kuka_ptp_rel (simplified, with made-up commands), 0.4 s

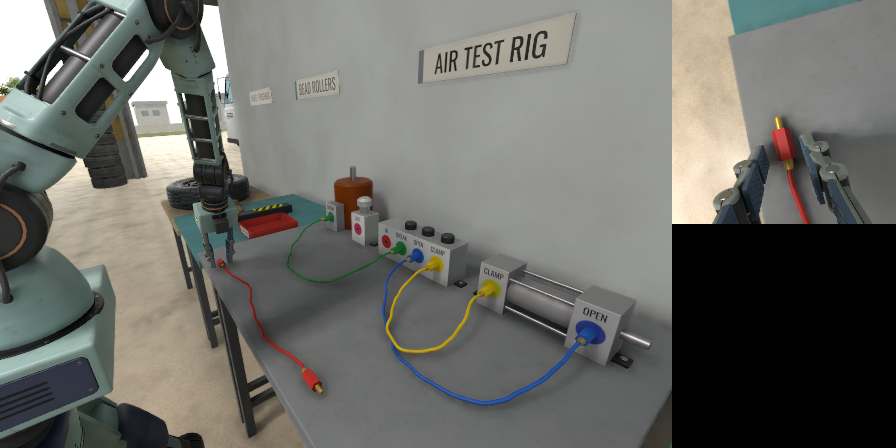R joints -4 38 39 124 -27 14 -30, 337 339 33, 0 35 -94, 100 2 1, 36. Torso joints 373. Base. Camera 186 -521 409, 51 79 -34, 83 -55 -5

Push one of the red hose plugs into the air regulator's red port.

PTP_REL {A1 -1.46, A2 0.95, A3 -1.56, A4 -0.30, A5 -0.55, A6 -1.06, A7 0.44}
